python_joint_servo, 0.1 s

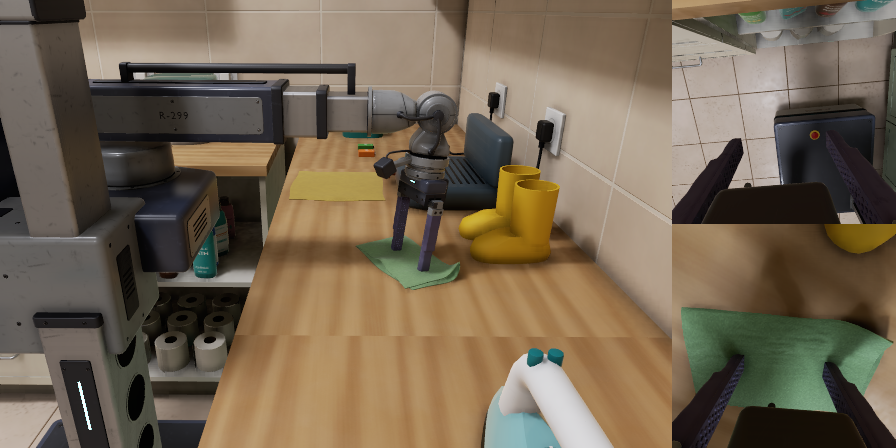R joints 92 46 46 -3 -96 -27, 18 -634 875, -5 11 -99, -91 -42 0, 76. L joints 0 2 18 0 -90 0, 469 171 873, 0 0 -100, 0 -100 0, 80. Torso joints 622. Camera -774 -515 1260, 92 1 -39, 1 -100 0
right.servo_j([1.609, 0.046, 0.046, -0.059, -1.683, -0.472])
right.gripper.move(0.076)
left.servo_j([0.002, 0.002, 0.018, -0.001, -1.571, -0.003])
left.gripper.move(0.080)
torso.move(0.622)

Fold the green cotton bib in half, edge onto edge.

right.servo_j([1.601, 0.049, 0.049, -0.068, -1.710, -0.466])
right.gripper.move(0.077)
left.servo_j([0.002, 0.002, 0.018, -0.001, -1.571, -0.002])
